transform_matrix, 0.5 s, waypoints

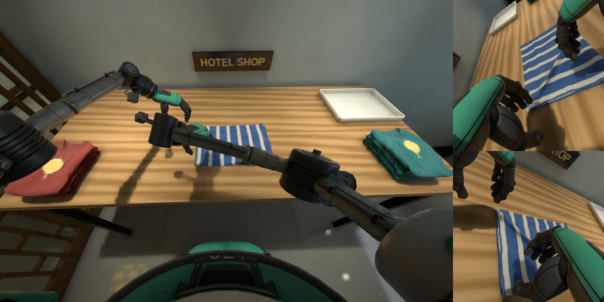R 463 115 894, 5 5 -100, 88 -47 2, 44, tips 15 17 124, 21 77 125, 4 76 125, -13 77 122, -28 79 109. L 595 199 900, -5 -7 -100, -24 97 -5, 44, tips 15 -17 124, 21 -77 125, 4 -76 125, -13 -77 121, -28 -78 109. Base. Head 0 48. Camera 114 2 1326, 60 0 -80, 0 -100 0
right matrix: 0.472 0.880 0.053 0.463 0.879 -0.474 0.046 0.115 0.065 0.025 -0.998 0.894; gripper: 0.044; thumb: 0.015 0.017 0.124; index: 0.021 0.077 0.125; middle: 0.004 0.076 0.125; ring: -0.013 0.077 0.122; little: -0.028 0.079 0.109
left matrix: -0.969 -0.243 -0.050 0.595 -0.240 0.969 -0.065 0.199 0.064 -0.051 -0.997 0.900; gripper: 0.044; thumb: 0.015 -0.017 0.124; index: 0.021 -0.077 0.125; middle: 0.004 -0.076 0.125; ring: -0.013 -0.077 0.121; little: -0.028 -0.078 0.109
base: 0.000 0.000 0.000
head: 0.001 0.839

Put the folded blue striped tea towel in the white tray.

right matrix: 0.472 0.880 0.051 0.464 0.879 -0.475 0.047 0.114 0.066 0.023 -0.998 0.893; index: 0.021 0.076 0.125
left matrix: -0.970 -0.239 -0.051 0.596 -0.235 0.970 -0.061 0.198 0.064 -0.047 -0.997 0.900; little: -0.028 -0.079 0.109
base: 0.008 -0.006 -0.234
